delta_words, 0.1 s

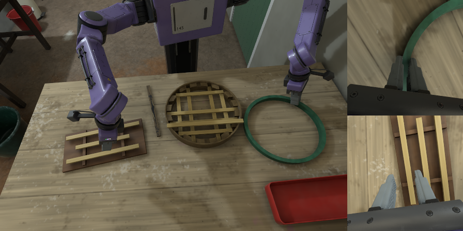R -259 577 260, -36 93 -8, -23 0 97, 38. L 467 678 471, 28 94 -20, -59 1 -80, 13. Camera 702, -5 85 52, 100 6 0

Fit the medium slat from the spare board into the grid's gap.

R left 23 down 46 near 2 tipaway 0 close 4 L down 1 tipaway 0 close 13
